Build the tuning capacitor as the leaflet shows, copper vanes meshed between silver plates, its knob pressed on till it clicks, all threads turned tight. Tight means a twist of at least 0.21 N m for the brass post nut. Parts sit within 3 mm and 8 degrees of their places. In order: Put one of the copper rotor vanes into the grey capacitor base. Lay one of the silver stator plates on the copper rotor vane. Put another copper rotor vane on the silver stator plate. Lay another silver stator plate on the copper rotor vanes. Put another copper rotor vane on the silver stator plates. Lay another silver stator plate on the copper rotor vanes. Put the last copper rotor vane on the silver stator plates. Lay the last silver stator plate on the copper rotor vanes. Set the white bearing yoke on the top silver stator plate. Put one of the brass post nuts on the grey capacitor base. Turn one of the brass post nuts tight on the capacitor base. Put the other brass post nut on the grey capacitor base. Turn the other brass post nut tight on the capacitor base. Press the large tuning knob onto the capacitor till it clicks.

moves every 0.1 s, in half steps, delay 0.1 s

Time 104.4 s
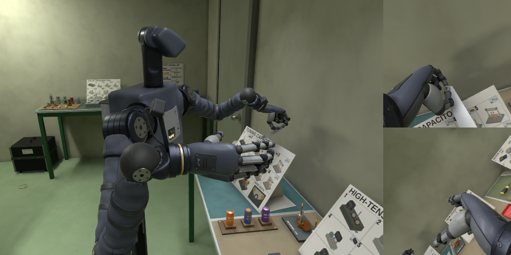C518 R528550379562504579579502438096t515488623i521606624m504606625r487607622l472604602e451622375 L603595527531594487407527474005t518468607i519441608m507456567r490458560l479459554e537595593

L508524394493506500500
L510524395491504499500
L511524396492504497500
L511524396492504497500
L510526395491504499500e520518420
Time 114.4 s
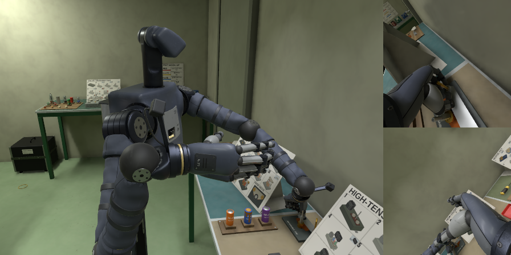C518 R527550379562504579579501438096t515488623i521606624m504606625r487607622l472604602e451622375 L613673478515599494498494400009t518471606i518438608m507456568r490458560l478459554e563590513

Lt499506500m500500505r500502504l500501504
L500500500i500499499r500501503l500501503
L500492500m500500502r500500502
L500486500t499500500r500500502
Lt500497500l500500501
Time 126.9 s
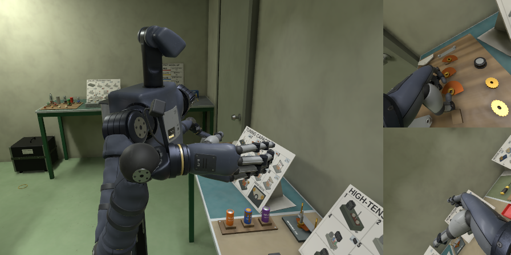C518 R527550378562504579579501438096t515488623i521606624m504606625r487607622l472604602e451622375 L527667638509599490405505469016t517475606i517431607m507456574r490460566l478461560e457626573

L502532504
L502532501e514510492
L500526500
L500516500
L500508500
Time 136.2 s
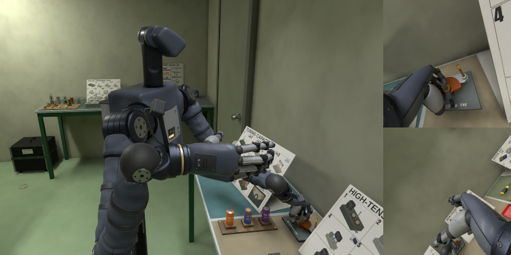C518 R528550378562504579579501438096t515488623i521606624m504606625r487607622l472604602e451622375 L609671464512599489410506457010t518471607i518436609m507455564r490458557l478459552e533629525

Lt499503499i499496499m500501504r500501502l500501501
Lm500500506r500502506l501502505
Lm500500506
L500494500m500500505
L500486500m499501504r500500502l500500502
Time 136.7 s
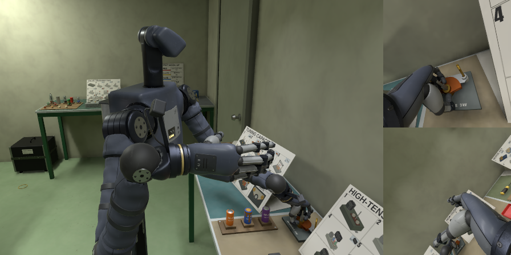C518 R528550378562504579579502438096t515488623i521606624m504606625r487607622l472604602e451622375 L609671464512599489410506457017t517476606i517431608m507456569r490459561l478460555e533629525

L500478500r500500502l500500502
L500472500r500500502
L500464500m500500501r500500502l500500502
L499456502
L499448502
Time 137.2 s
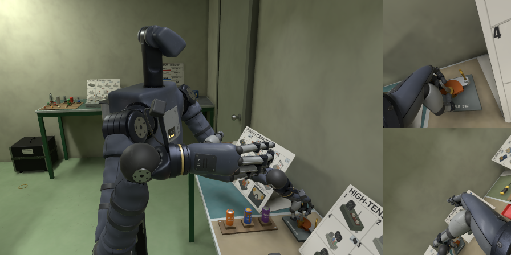C518 R528550378562504579579501438096t515488623i521606624m504606625r487607622l472604602e451622375 L609665464512599489410506457017t517476606i517431607m506457574r490460565l478461558e534628525

L499442502
L494432513496506491500t500497499i500503499m500500499r500500499l501500499
L487422525494510480500t500499500i500500501m500499500r500500501l501500500e500506549
L482412536494512472500t500498500i500502500m500500499r499500500e497508564
L480402539491514469500t500500501i500499500m500500501r500500501e495504568
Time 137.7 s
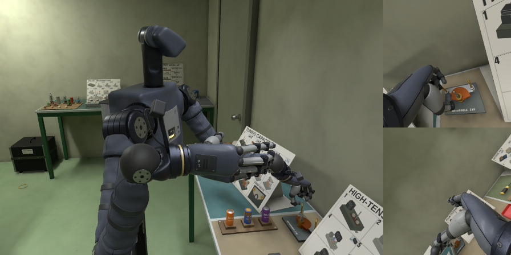C518 R528550378562504579579502438096t515488623i521606624m504606625r487607622l472604602e451622375 L608650466516598487409509459015t517474606i517432607m506457574r490460565l479461559e535628530

L479400541493516467500e495500568
L479400541494514468500e499496566
L482404548495512471500e502492565
L484412559495508473500e499488568
L486422574497502479500i500501500
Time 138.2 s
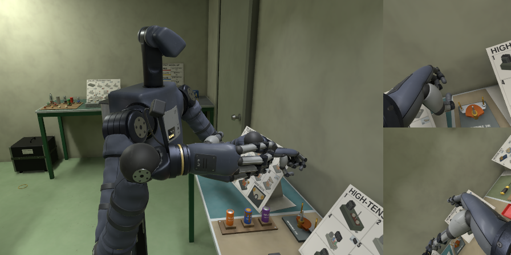C518 R528550378562504579579501438096t515488623i521606624m504606625r487607622l472604602e451622375 L603620478544587477412536471015t517474607i517431607m506457575r490460566l479461559e534628548

L490434586500498486500
L496450597500494493500
L499464603499492497500e484474582
L499476606501488503500e481470583
L502484610501486506500e475468577
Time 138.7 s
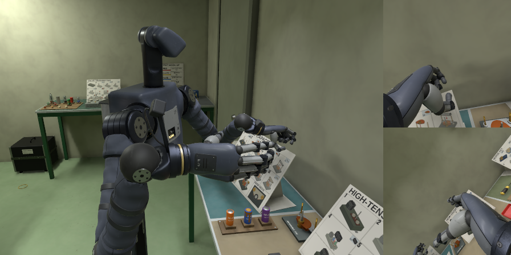C518 R528550378562504579579501438096t515488623i521606624m504606625r487607622l472604602e451622375 L601604502554581477417546468015t517474607i517432607m506457575r490460566l479461559e531623568

L503488611502484508500e470468573
L503490611502484508500
L503488608502484508500
L503490608502484508500
L503490611502482508500
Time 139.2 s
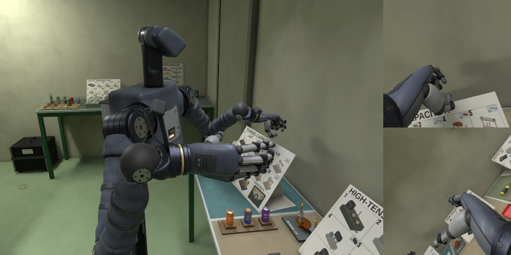C518 R528550379562504579579501438096t515488623i521606624m504606625r487607622l472604602e451622375 L602600532551584485419541457015t517474607i517432607m506457575r490460566l479461559e522614588

L503490611502482508500
L503488611503484507500e457480534
L503490611503482507500e460486527
L502496610503480507500e464496515
L500502609500480507500e466504509
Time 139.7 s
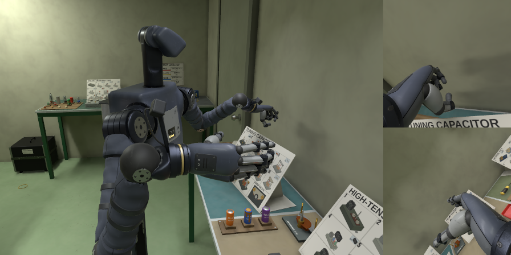C518 R528550379562504579579501438096t515488623i521606624m504606625r487607622l472604602e451622375 L602598563547588493424536446015t517474607i517432607m506457575r490460566l479461559e510608598

L497512609497478508500e469508504
L494522607497476508500e471510501
L490536602496474510500e472512496
L486548597493470512500e477514492
L483558591490468512500e478516491
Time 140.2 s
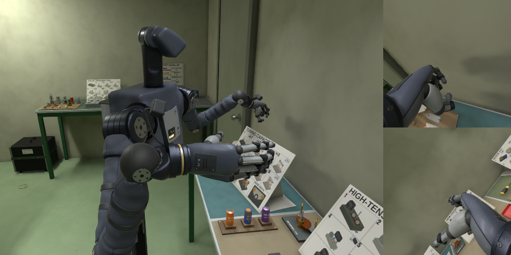C518 R528550379562504579579501438096t515488623i521606624m504606625r487607622l472604602e451622375 L600602592540592500435529430015t517474607i517432607m506457575r490460566l479461559e502611599

L482568585490468512500e480518490
L479572582491468511500e483516489
L479574579490466512500e488514490
L479574579490466512500e494510491
L479574579493468512500
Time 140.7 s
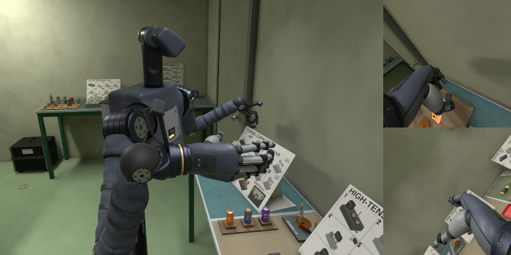C518 R528550379562504579579501438096t515488623i521606624m504606625r487607622l472604602e451622375 L595619613531595501454516413015t517474607i517432607m506457575r490460566l479461559e497615596

L479574579493468512500
L477576578493470512500
L476578575493472512500
L476576575492472509500e513498501
L476576575492474509500
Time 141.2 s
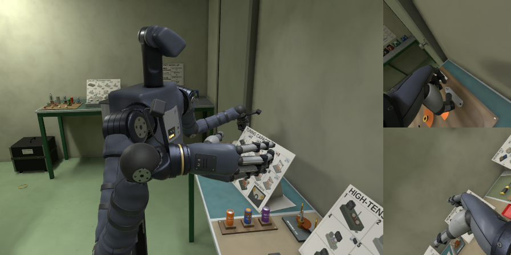C518 R528550379562504579579501438096t515488623i521606624m504606625r487607622l472604602e451622375 L588642637518598499483502402015t517474607i517432607m506457575r490460566l479461559e498617594

L476578572492478509500
L478576564493482507500
L483572553494484506500
L490562534498490503500
L495552516499494502500
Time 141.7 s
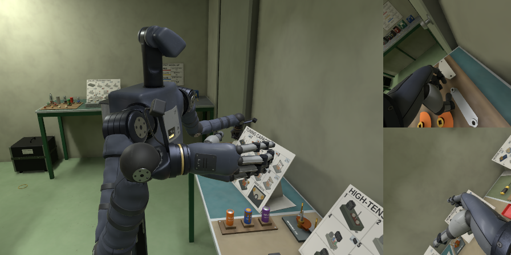C518 R528550379562504579579501438096t515488623i521606624m504606625r487607622l472604602e451622375 L581663655512599494503493400015t517474607i517432607m506457575r490460566l479461559e504616594

L497532505
L499514502
hold
hold
hold
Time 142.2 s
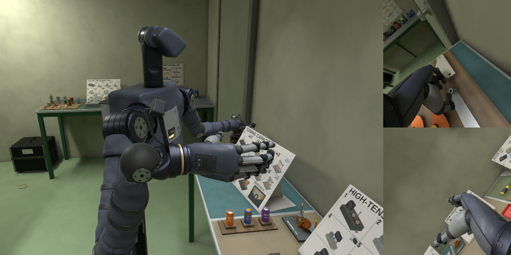C518 R528550379562504579579501438096t515488623i521606624m504606625r487607622l472604602e451622375 L580671657511599493505493400015t517474607i517432607m506457575r490460566l479461559e507616593

L499512497
L499524497
L499528497
L500524500
L500520500
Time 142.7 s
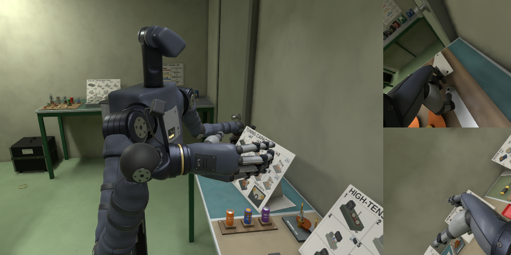C518 R528550379562504579579501438096t515488623i521606624m504606625r487607622l472604602e451622375 L580676656511599493505493400015t517474607i517432607m506457575r490460566l479461559e507617592

L500514500
L500508500
hold
hold
Lt500496499i500504500
Lt500495499
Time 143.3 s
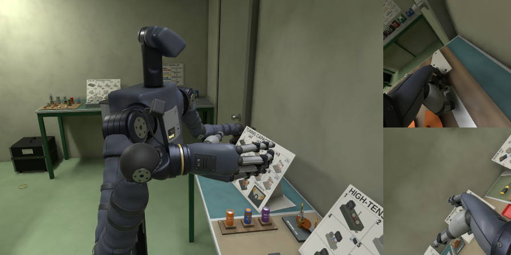C518 R528550378562504579579501438096t515488623i521606624m504606625r487607622l472604602e451622375 L580678657511599494505493400015t517474607i517432607m506457575r490460566l479461559e508617591

Li501505501
Li501505500
Li500505500
Lt500498500i500505500
Lt500497500i500505500
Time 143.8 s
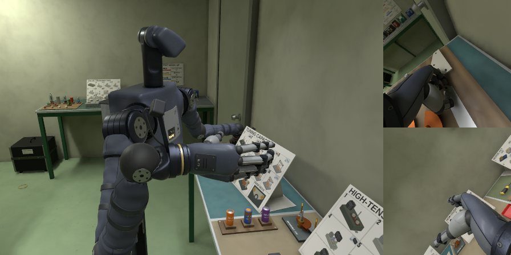C518 R528550378562504579579501438096t515488623i521606624m504606625r487607622l472604602e451622375 L580678657511599494505493400007t517469606i518438608m506457575r490460566l479461559e508617591

Lt501500500i500501500
Lt501498499i501503498m500500498r500500498l500500499
Lt501495497i501505496m500500497r500500497l500500497
Li501505497m500500497
L500496500t500494498i501507497m500500497r500500497l501500497
L500490500m500500497r500500497
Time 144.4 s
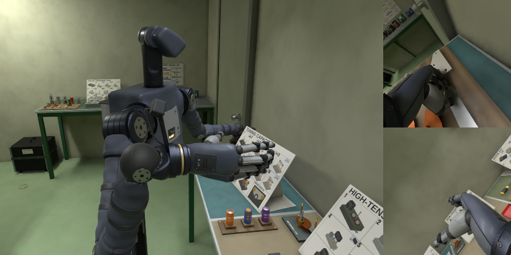C518 R528550379562504579579501438096t515488623i521606624m504606625r487607622l472604602e451622375 L580678657511599494505493400004t518467606i518440608m506457572r490460564l479461557e508617591

L500482500m500500497l501499498
L500476500m500500497r499500497l500500498
L500472500
L500472500m500500497r500499497l500500498
L500484500e495492508
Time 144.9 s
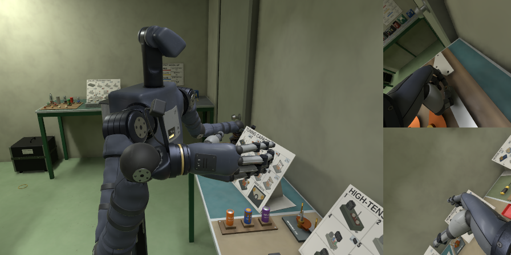C518 R528550379562504579579501438096t515488623i521606624m504606625r487607622l472604602e451622375 L580674656511599494505493400004t518467606i518441608m506457567r490460560l479460554e507617592

L500494500m500500497r500499498l500499498
hold
hold
L499474494499504497500t500496498m500499499r500499499l500499499
L499446487500508496500t500497498i501506497
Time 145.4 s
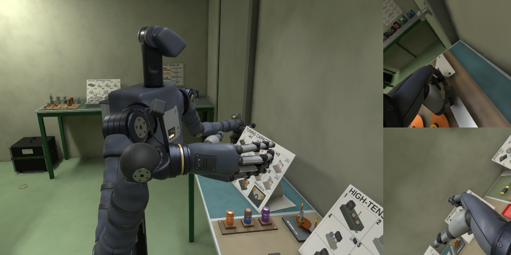C518 R528550379562504579579501438096t515488623i521606624m504606625r487607622l472604602e451622375 L580671657511599494505493400004t518467606i518441608m506457564r490459557l479459551e506616593

L498424477500516493500t500497499i501505497r499498499l500499500
L496412469498522489500t500498499r499499500
L495402464497528486500m500500501l500500501
L497400460498530485500m500500502r500500501
L496400457501530484500i501504498r500500502l501501501e460494508
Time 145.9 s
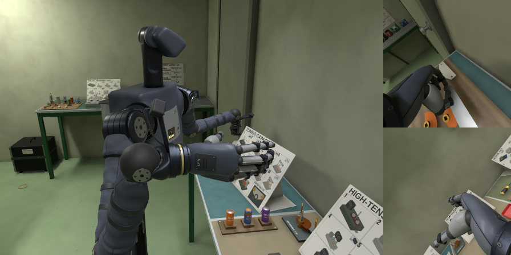C518 R528550379562504579579501438096t515488623i521606624m504606625r487607622l472604602e451622375 L580653651517598491491493401004t518467606i518440608m506456563r490457556l478458551e496616596

L496398457502530482500t499499499m500500502r500501502l501501501e464492508
L496396457500530481500l501501501e472494506
L496398457502530482500l500500501e482494505
L499402452503530483500e490494505
L503408443503530483500m500500501r500500501e495496504
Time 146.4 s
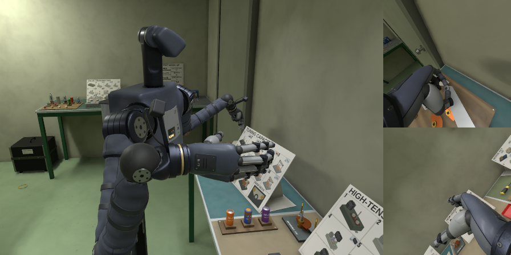C518 R528550379562504579579501438096t515488623i521606624m504606625r487607622l472604602e451622375 L579623638531594486460499408004t517467606i518440608m506456566r490458559l478459553e487614597

L509420430503528483500l501500501e499500502
L514432419504524486500
L518448407503522488500
L524462399504520490500
L527476397504516493500
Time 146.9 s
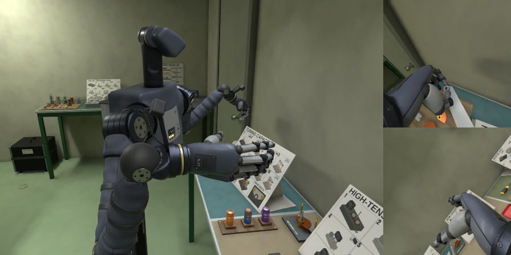C518 R527550379562504579579501438096t515488623i521606624m504606625r487607622l472604602e451622375 L583602618540590481440510421004t517467606i518440608m506456567r490458560l479459554e488614598

L529486395503514495500
L530494393503512495500e523492505
L530496393503512495500
L530496393502512497500
L531496392502512497500
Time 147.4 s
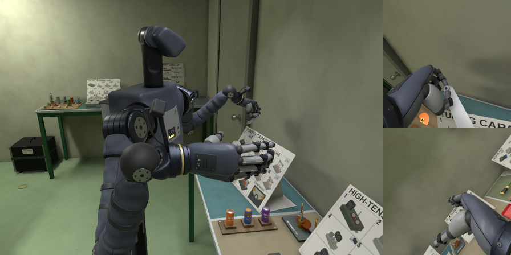C518 R528550379562504579579501438096t515488623i521606624m504606625r487607622l472604602e451622375 L591598589542589480431517430004t517467606i518440608m506456567r490458560l479459554e494613598

L531498392504512498500
L530498393504512498500e561464512
L530496393503512495500e565456513
L530496393503512495500e576456503
L530498393504512498500e587466486
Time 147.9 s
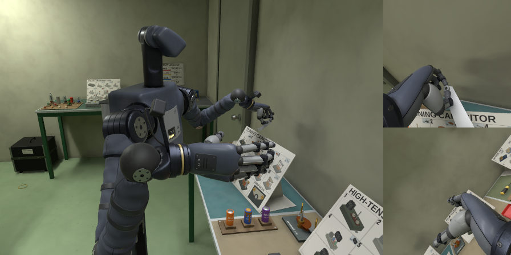C518 R528550379562504579579501438096t515488623i521606624m504606625r487607622l472604602e451622375 L599597559542588479424522438004t517467606i518440608m506456567r490458560l479459554e510604601

L531498394504512498500
L532498393502512497500
L531498392502512497500
L529498391502512497500
L529496391505512496500
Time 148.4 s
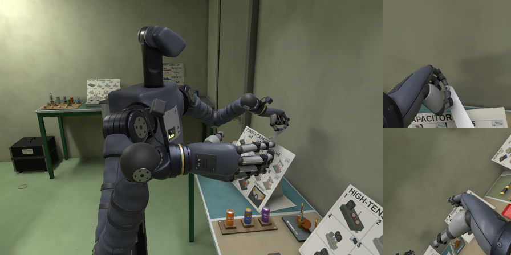C518 R528550379562504579579502438096t515488623i521606624m504606625r487607622l472604602e451622375 L608597531543588478419526447004t517467606i518440608m506456567r490458560l479459554e534602590

L529496391505512496500
L530496393502512497500
L526498403502510497500
L521498418502508497500e532498438
L511498453502506497500
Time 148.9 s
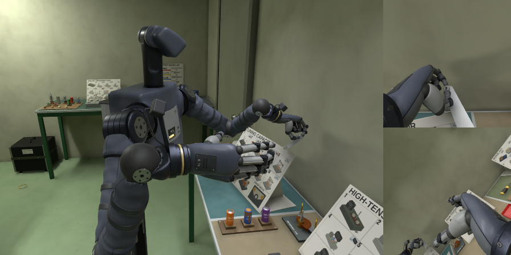C518 R528550378562504579579502438096t515488623i521606624m504606625r487607622l472604602e451622375 L615596504543587477415530456004t517467606i518440608m506456567r490458560l479459554e550607565

hold
hold
hold
hold
hold
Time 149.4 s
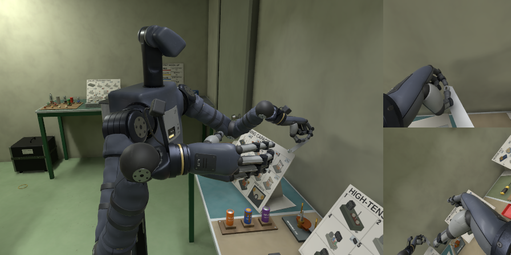C518 R527550379562504579579501438096t515488623i521606624m504606625r487607622l472604602e451622375 L617596496544587477414532459004t517467606i518440608m506456567r490458560l479459554e552606561

L499500497
L499502490499502502500
L498504477498504503500e511490493
L496508462497506508500e520478491
L494514446498508511500e524470484
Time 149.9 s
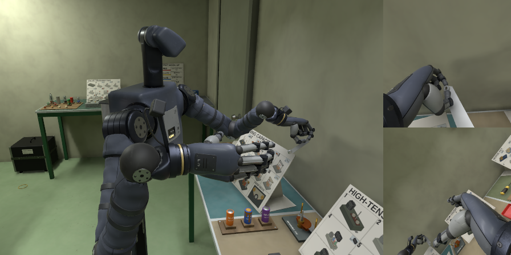C518 R528550379562504579579501438096t515488623i521606624m504606625r487607622l472604602e451622375 L617596493542587475413531460004t517467606i518440608m506456567r490458560l479459554e553606560

L490518434497508512500e528464478
L487522428496506514500e533458474
L483526426497504517500e535450470
L481532429494502520500e535442470
L480536438493496522500e533436474
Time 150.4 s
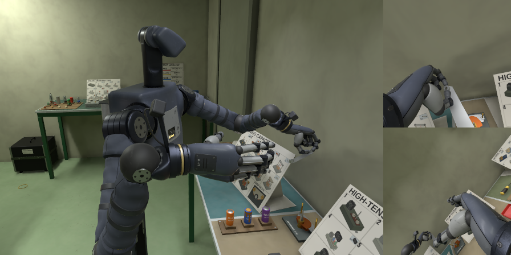C518 R528550378562504579579502438096t515488623i521606624m504606625r487607622l472604602e451622375 L614601477532590471409521465004t517467606i518440608m506456567r490458560l479459554e561595554

L483536452495490523500e532428473
L490536468494482525500t501499500e527426477
L496534483492474523500e522426481
L504528500491468522500e517424485
L512522515489464521500e511428493
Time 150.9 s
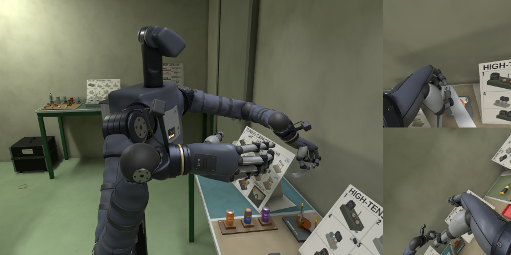C518 R528550378562504579579501438096t515488623i521606624m504606625r487607622l472604602e451622375 L610612463515594468412497452005t518468607i518440608m506456567r490458560l479459554e569576547

L517514525490464520500e507438497
L520508532492464516500e503444502
L521502530493468512500e502452504
Re501498503 L517498525493476507500e500464504
L511496516497486505500e500480500
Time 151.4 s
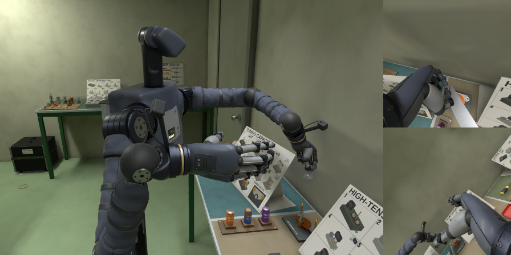C518 R528550379562504579579502438096t515488623i521606624m504606625r487607622l472604602e451622375 L614616469511592463434479428005t518468607i518440608m506456567r490458560l479459554e571560546

L503500507499494502500e500492500
L500500500500498500500
hold
hold
L497518501506492506500
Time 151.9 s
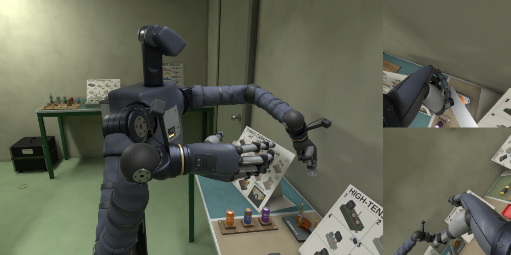C518 R528550378562504579579502438096t515488623i521606624m504606625r487607622l472604602e451622375 L616616471512592463440477424005t518468607i518440608m506456567r490458560l479459554e571557546

L494536501512482510500
L496550500519476512500
L497554498521472511500
L494558498521470511500
L493556503520470510500
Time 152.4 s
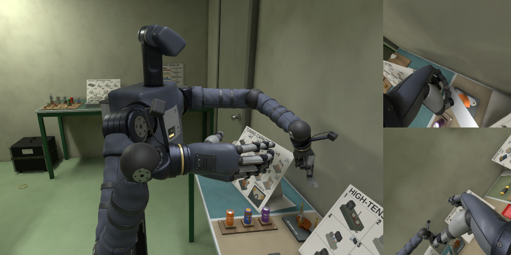C518 R528550378562504579579502438096t515488623i521606624m504606625r487607622l472604602e451622375 L615626472509597476455482412005t518468607i518440608m506456567r490458560l479459554e571562535

L494556506519468507500
L495554508517468503500e490530441
L495548516512470500500
L496540521506472499500
L495542518503480499500
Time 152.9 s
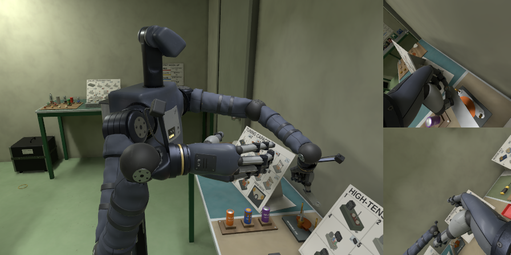C518 R528550378562504579579502438096t515488623i521606624m504606625r487607622l472604602e451622375 L613641475508600494483495401005t518468607i518440608m506456567r490458560l479459554e569571520

L498542515501488498500
L499530509499494497500
L499512502
hold
L500500500
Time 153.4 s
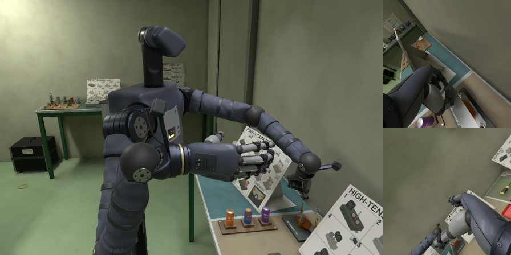C518 R528550379562504579579501438096t515488623i521606624m504606625r487607622l472604602e451622375 L613649478510599496495496400005t518468607i518440608m506456567r490458560l479459554e568576519

hold
Lt499498499
L500502500
L503514499497500501500
L504528498494498498500
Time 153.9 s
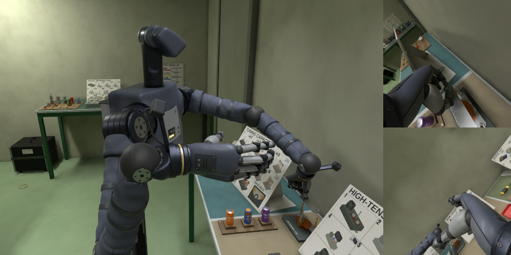C518 R528550379562504579579501438096t515488623i521606624m504606625r487607622l472604602e451622375 L613650478510599496494496400005t517468607i518440608m506456567r490458560l479459554e568576519

L503534499494498498500
L502534501496500500500
L502528501
L500520500
L500510500
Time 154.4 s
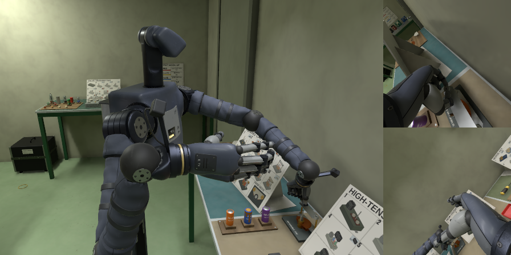C518 R528550379562504579579502438096t515488623i521606624m504606625r487607622l472604602e451622375 L614658478510599492495492400005t517468607i518440608m506456567r490458560l479459554e567581519

L500504500
hold
hold
L499506502
L499514502
L499520502
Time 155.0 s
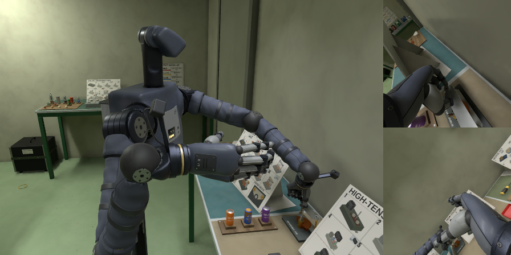C518 R528550378562504579579501438096t515488623i521606624m504606625r487607622l472604602e451622375 L614659477510599492495492400005t517468607i518441608m506456567r490458560l479459554e567582518

L497522501
L497514501
hold
hold
L497512501500498500500
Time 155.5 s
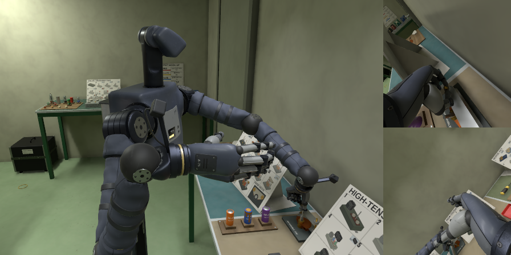C518 R528550378562504579579502438096t515488623i521606624m504606625r487607622l472604602e451622375 L614664478510599492495493400005t517468607i518441608m506456567r490458560l479459554e566584517

L497524501499494502500e494508484
L497528501
L498526499i500502499
L498520499t500499500i500501500
L500512500t500501500i500499500
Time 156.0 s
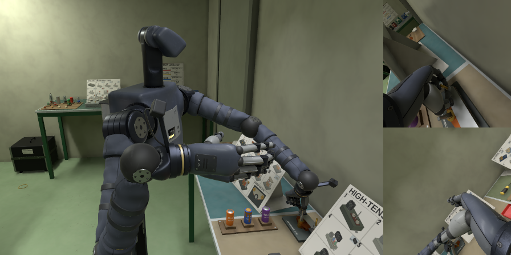C518 R528550378562504579579502438096t515488623i521606624m504606625r487607622l472604602e451622375 L613668478509599492498492400005t517468607i519441608m506456567r490458560l479459554e564587514

Lt500503500i500498500
Lt500504500i500497500
Lt500505501i500496500
Lt499507500i499493499m500501503r500500502l500501502
Lt499507500m500501505l500502503
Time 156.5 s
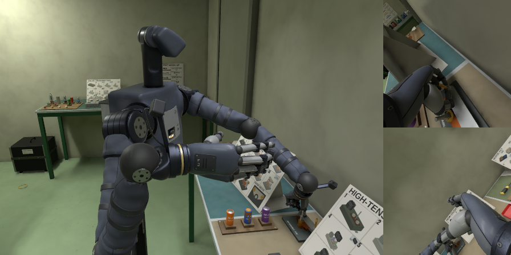C518 R528550378562504579579501438096t515488623i521606624m504606625r487607622l472604602e451622375 L613671478510599492498492400010t517471606i518437608m506456567r490458560l479459554e563588513

Li499497500m500500505r500500502
L500498500m500500504r500500502l501501503
L500492500t500499500r500500502
L500486500t500497500m500500502r500500502
L499478502r500500502l500500501
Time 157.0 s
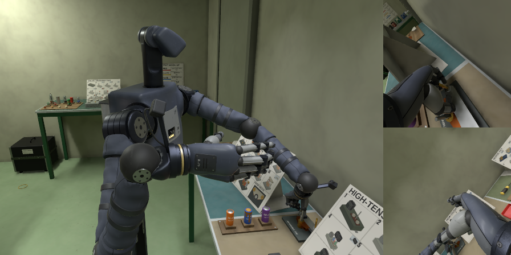C518 R528550378562504579579502438096t515488623i521606624m504606625r487607622l472604602e451622375 L613670477509599492498492400019t517478606i517432608m506456573r490459563l479461558e564588513

L499472502t500498500
L502464501r500501501
L500458500r500501501
L500450500
L497448493498502499500t500501500i500499500
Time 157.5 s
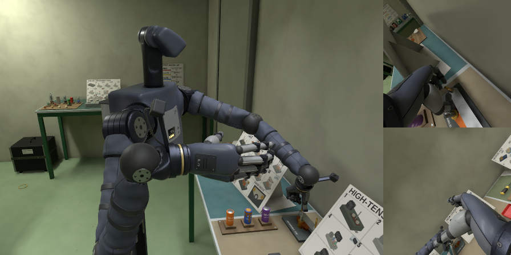C518 R528550378562504579579501438096t515488623i521606624m504606625r487607622l472604602e451622375 L613662478510599492498492400015t517474606i517432608m506456574r490459565l479462559e566583517

L489446472494510498500
L481440455488516500500e510458514
L480422457481520500500
L482406469475520503500
L485398483468520506500
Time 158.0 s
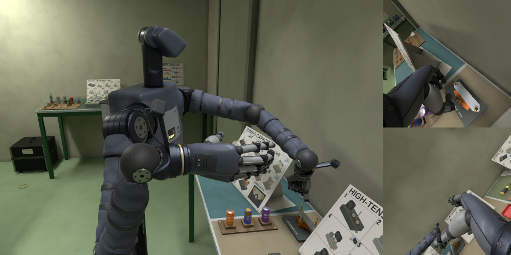C518 R528550378562504579579502438096t515488623i521606624m504606625r487607622l472604602e452622375 L610645470510598482487484402017t517475606i517431608m506456574r490460566l479462559e569573522

L490398494467518507500
L491400499467516507500e505456567
L491402499467516507500
L491410499470514507500
L493430500475510506500
